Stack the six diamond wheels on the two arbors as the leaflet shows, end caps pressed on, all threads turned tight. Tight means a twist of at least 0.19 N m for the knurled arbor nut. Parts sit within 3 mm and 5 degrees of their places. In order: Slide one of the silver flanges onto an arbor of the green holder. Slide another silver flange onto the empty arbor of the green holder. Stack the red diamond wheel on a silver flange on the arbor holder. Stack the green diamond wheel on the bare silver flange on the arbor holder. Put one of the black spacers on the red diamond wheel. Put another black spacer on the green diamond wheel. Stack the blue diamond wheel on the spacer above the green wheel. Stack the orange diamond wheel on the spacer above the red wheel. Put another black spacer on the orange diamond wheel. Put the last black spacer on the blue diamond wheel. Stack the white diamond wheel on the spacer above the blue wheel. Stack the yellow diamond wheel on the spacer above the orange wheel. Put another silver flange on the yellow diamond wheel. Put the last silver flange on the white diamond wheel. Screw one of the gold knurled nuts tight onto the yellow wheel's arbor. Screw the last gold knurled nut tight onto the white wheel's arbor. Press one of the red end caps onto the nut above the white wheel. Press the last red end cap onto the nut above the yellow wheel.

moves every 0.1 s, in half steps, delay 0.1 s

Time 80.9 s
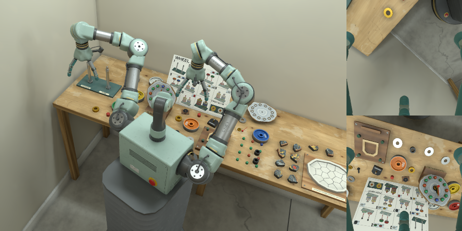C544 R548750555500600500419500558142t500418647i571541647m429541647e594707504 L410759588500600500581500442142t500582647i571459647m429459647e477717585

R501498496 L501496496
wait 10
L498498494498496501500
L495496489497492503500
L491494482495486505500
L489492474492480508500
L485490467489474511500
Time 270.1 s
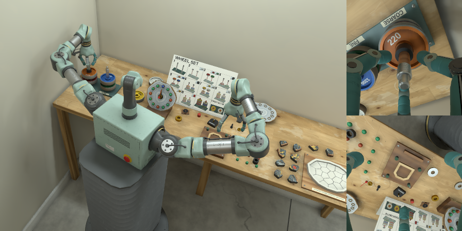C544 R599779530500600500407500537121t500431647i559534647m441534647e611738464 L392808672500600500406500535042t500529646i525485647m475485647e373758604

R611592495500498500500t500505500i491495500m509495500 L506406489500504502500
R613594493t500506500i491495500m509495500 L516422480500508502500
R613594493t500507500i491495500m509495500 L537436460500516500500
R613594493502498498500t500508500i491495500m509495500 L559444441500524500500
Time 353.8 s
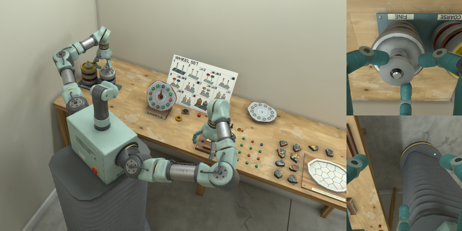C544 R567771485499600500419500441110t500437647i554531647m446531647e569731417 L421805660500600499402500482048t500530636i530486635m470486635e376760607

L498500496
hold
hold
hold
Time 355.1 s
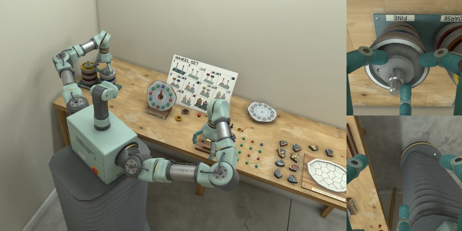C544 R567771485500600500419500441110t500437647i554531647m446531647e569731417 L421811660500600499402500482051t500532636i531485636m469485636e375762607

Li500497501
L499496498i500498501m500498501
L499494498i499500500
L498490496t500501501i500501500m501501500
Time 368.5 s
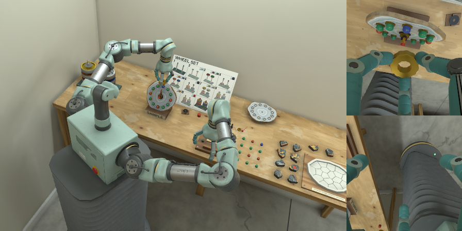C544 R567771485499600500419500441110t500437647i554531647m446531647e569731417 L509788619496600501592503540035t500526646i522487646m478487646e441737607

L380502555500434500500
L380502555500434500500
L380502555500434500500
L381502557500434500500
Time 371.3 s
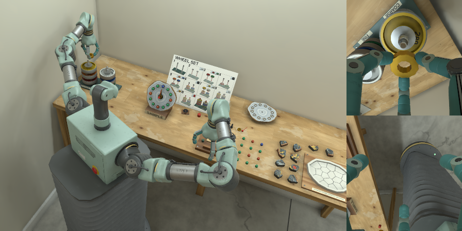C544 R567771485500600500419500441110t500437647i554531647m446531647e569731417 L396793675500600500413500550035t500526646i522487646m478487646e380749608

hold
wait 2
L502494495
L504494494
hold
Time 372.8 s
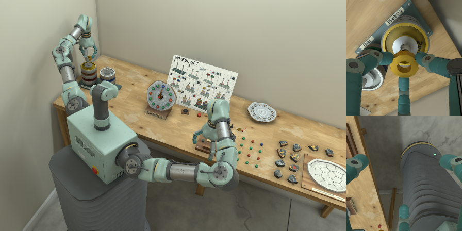C544 R566771485500600500419500441110t500437647i554531647m446531647e569731417 L393797672500600497413502550035t500526646i522487646m478487646e376752606

L500530496
L500526496
L500522496
L498518496
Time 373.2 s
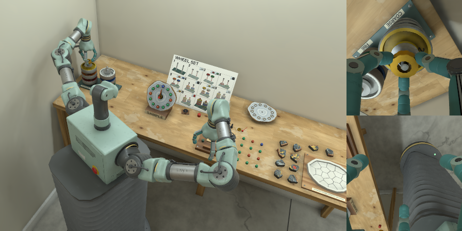C544 R567771485500600500419500441110t500437647i554531647m446531647e569731417 L392803672501600496413502550035t500526646i522487646m478487646e374755606

L498510496
hold
Li485508494
hold
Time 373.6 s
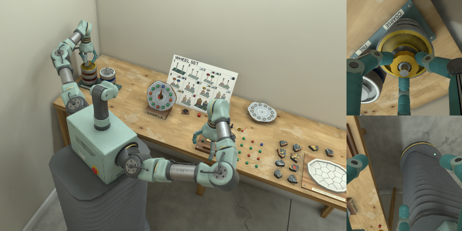C544 R567771485500600500419500441110t500437647i554531647m446531647e569731417 L392805672501600497413502550035t500526646i522488646m478487646e373756606

hold
L500498496500524500500t500482492i479511489m522512488
L500496496501552497500t500481491i477512488m524513487
L500496496501592497500i477513488
L502496495500622496500t500481491
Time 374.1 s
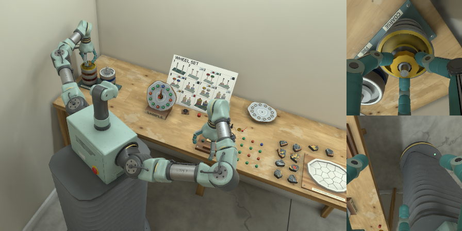C544 R567771485500600500419500441110t500437647i554531647m446531647e569731417 L392805672501600497419502559034t500525646i521487645m478488646e373756606

L503496497500642496500i478514488m525512486
L503496497502650495500i479514489
L504496494501654493500
L504496494501656493500
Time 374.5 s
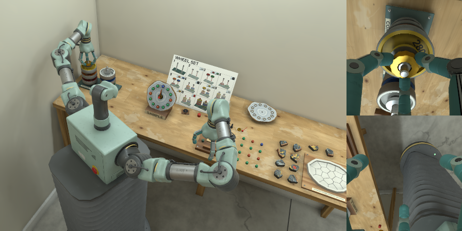C544 R566771485500600500419500441110t500437647i554531647m446531647e569731417 L392805672501600496478504597034t500525645i521487645m478488646e374755606

L504496494499656494500
L504496494499654494500
L503496492501654493500
L503496492501654493500
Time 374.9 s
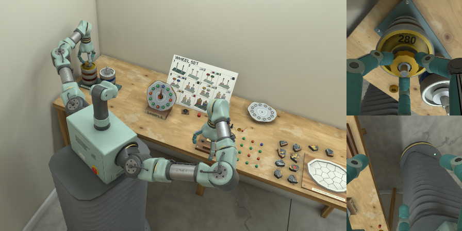C544 R566771485500600500419500441110t500437647i554531647m446531647e569731417 L392805672500600496560503580034t500525645i521488645m478488646e374754606

L503496492501656493500
L503496492499656494500
L502496490499656494500
L502496490498652495500t500486494i483510492m519509491
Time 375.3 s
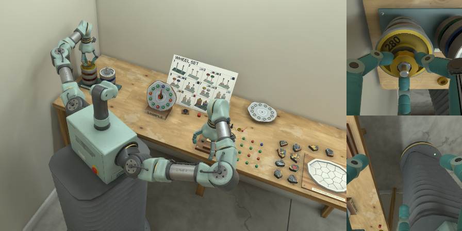C544 R566771485500600500419500441110t500437647i554531647m446531647e569731417 L392805672500600497600500506034t500525645i521487645m478487646e373753606

L502496490498636495500t500495498i494504498m507503497
L500496491498614495500t500501500i500501500m499500500
L500496491498576496500t500503500i501500500m498500500
Lt500504500i502500500m497499500
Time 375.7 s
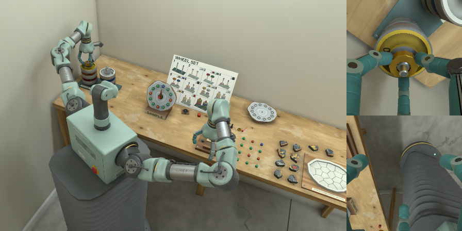C544 R567771485500600500419500441110t500437647i554531647m446531647e569731417 L392805671500600497571498429037t500525645i523485646m477486646e373753605

hold
hold
hold
Li500502499
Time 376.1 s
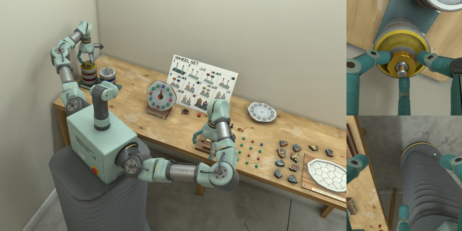C544 R567771485500600500419500441110t500437647i554531647m446531647e569731417 L392805671500600496562497422043t500529645i525484646m475485646e373752605

L500496496502476499500
L501496497505432502500
L501496497508390503500i499502499
L498496496506364504500
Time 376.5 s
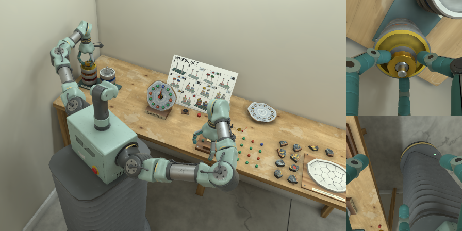C544 R567771485500600500419500441110t500437647i554531647m446531647e569731417 L392805671500600498576498436043t500529645i526486646m475485646e373753605

L498496496503356501500i498501500
L498496496500352500500e505500502
L498496496500352500500i497500500
L500496496500352500500
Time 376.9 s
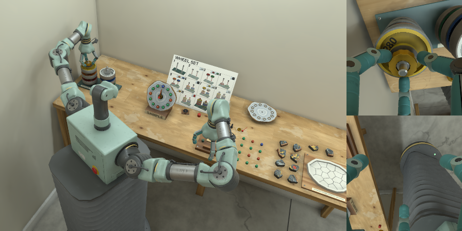C544 R567771485500600500419500441110t500437647i554531647m446531647e569731417 L392805671500600499600500510043t500529645i526487646m475485646e371754605

L500496496501352502500i497499500
L500496496500352500500
L500496496501352502500
L500496496500352500500
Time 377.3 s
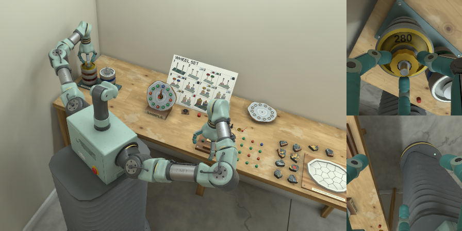C544 R567771485500600500419500441110t500437647i554531647m446531647e569731417 L392805671500600500560500580042t500529645i524485646m475485646e371755605

L500496496500352500500i500500499
L501496497500352500500i501500500
L501496497501352502500t500499500
L500496496501352502500
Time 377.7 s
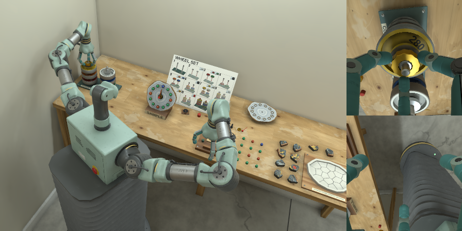C544 R567771485500600500419500441110t500437647i554531647m446531647e569731417 L392805671501600500482500598042t500530645i524485645m475485646e371756605

L500496496500352500500i501500500
L500496496500352500500t500498500
L498496496500350500500
L500496496500350500500e506498504
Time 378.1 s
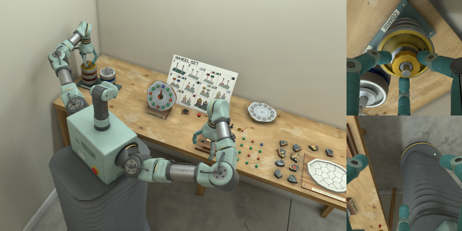C544 R567771485500600500419500441110t500437647i554531647m446531647e569731417 L392805671500600500415500553042t500529646i525485646m475485646e371758605

L501496497500352500500
L501496497500352500500
L501496497500352500500
L498496496501352502500t500501500
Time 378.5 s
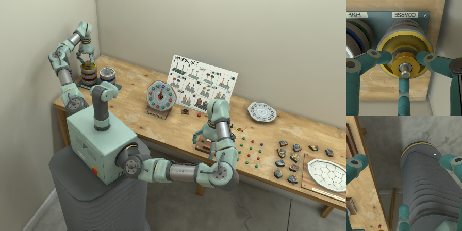C544 R567771485500600500419500441110t500437647i554531647m446531647e569731417 L392805671500600500404500473042t500528646i525485646m474485646e371758605

L498498496501352502500
L498496496500352500500
L500496496500360500500t500497501i498502501m503502501
L501496497500376500500m499500501
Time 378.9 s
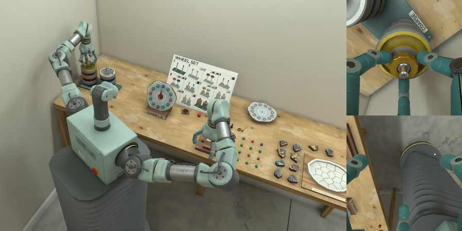C544 R567771485500600500419500441110t500437647i554531647m446531647e569731417 L392805671500600500455500411043t500529646i525485646m474485646e371759605

L501496497500408500500t500497501i497502501
L501496497500446500500t500496500i496502500
Lt500496498i494503497m508505497
Lt500489495i485507493m517510493
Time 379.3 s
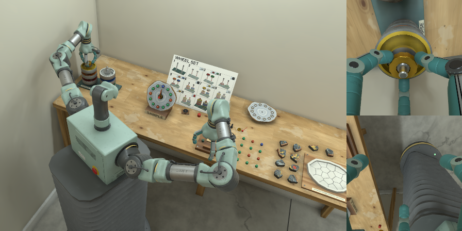C544 R567771485500600500419500441110t500437647i554531647m446531647e569731417 L392805671500600499503499400039t500525647i524488647m473484647e372760606

Lt500487494i481509491m520512491
L498496496
L498496496502508499500m518510492
L498496496502546499500i482507492
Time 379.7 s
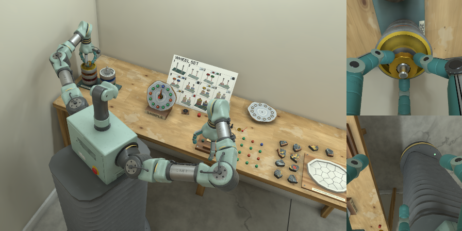C544 R567771485500600500419500441110t500437647i554531647m446531647e569731417 L392805671500600499504499400034t500523645i523489646m476486646e372760606

L498496496502590499500t500488495i481508491m519510491
L498496496500624500500t500489495i482507492m518510492
L498496496500640500500
L501496497500646500500m518509492
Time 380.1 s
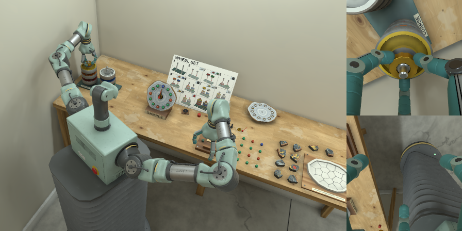C544 R567771485500600500419500441110t500437647i554531647m446531647e569731417 L392806671500600500457500409034t500523645i522489646m476487646e371760605

L501496497500648500500
L501496497500648500500
L501496497500648500500t500487494i481509490m522510490
L503496497500648500500t500485494i479511489m524511489
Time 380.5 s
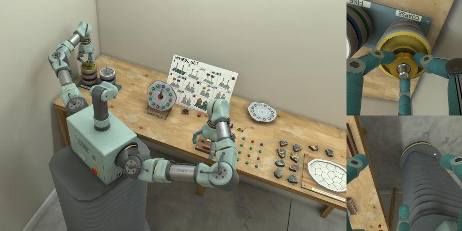C544 R566771485500600500419500441110t500437647i554531647m446531647e569731417 L392806671500600500405500469034t500523645i522489646m475487646e371759605

L503496497500650500500t500483492i476512487m527512487e501488497
L505496496500650500500
L504494494500650500500t500482492i476510488m526512487
L504496494499648498500
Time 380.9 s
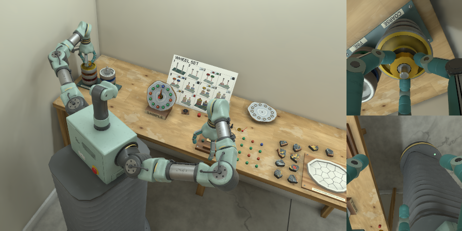C544 R566771485500600500419500441110t500437647i554531647m446531647e569731417 L392806672500600501413499550034t500524645i522491645m476487646e370758605

L506496493499648498500
L506496493499648498500
L505494491500648500500
L505496491500648500500
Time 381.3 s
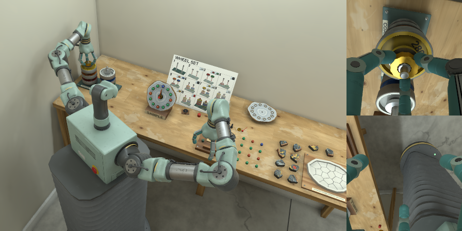C544 R566771485500600500419500441110t500437647i554531647m446531647e569731417 L392806672501600501478500598034t500524646i522491646m476488646e370757605

L505496491498650501500
L504496489498650501500
L504496489498648501500
L502496490500648500500
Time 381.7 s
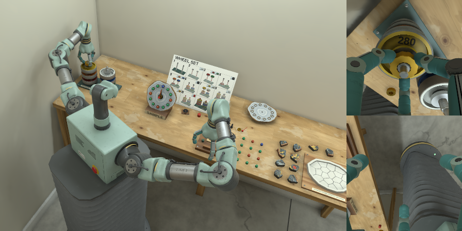C544 R567771485500600500419500441110t500437647i554531647m446531647e569731417 L392806672500600500558500582034t500524646i523491646m477487646e371756605

L502496490497648499500
L500496491497648499500i473508487m523513488e509488500
L500496491498648501500e510486502
L500496491500648500500e504490498
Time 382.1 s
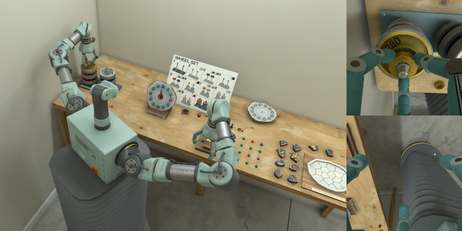C544 R567771485500600500419500441110t500437647i554531647m446531647e569731417 L392806672500600500599500513034t500523646i524491646m478486646e371755605

L498496490500646500500t500487494i480508490m518510491e503492501
L499496492500630500500t500496499i493503498m507504498e506490504
L497496493498610501500t500501500i501500500m500499500e507492501
L497496493498572501500t500503500i502499500m498499500
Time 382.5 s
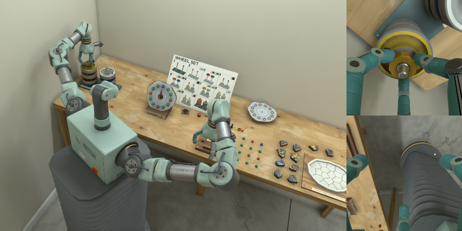C544 R567771485500600500419500441110t500437647i554531647m446531647e569731417 L393806672500600500579500439035t500523646i524490646m477486646e371753604

Lt500504500i502499500m497499500
L498498496500514500500t500504500i502499500m497498500
Li502500499m498499500
hold
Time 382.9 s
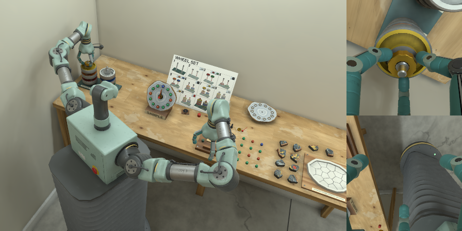C544 R567771485500600500419500441110t500437647i554531647m446531647e569731417 L392806671500600500563500422043t500528646i528488647m474484647e371753604

Lt500501500i501499500
L500496496500474500500t500502500i500497500m499500500
L500496496500426500500i499496500
L500496496500382500500t500502500
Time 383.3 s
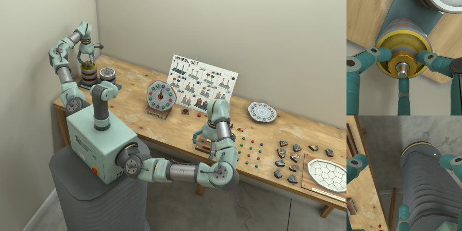C544 R567771485500600500419500441110t500437647i554531647m446531647e569731417 L392806671500600500568500426046t500530646i528487646m473484647e371753604

L500496496500356500500i500498500
L500496496500346500500
L498496496500344500500
L499496498500342500500
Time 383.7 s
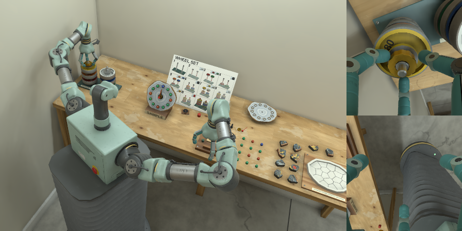C544 R567771485500600500419500441110t500437647i554531647m446531647e569731417 L392806671500600499600500495047t500531646i528485646m473484647e371754604

L498496496500342500500
L500496496501342502500
L500496496501342502500
L501496497501342502500
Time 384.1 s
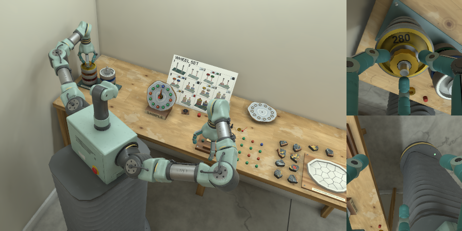C544 R567771485500600500419500441110t500437647i554531647m446531647e569731417 L392806671500600500559500581047t500531646i528484646m473484647e371756605

L501496497500342500500
L501496497500342500500
L500496496500342500500
L500496496500342500500
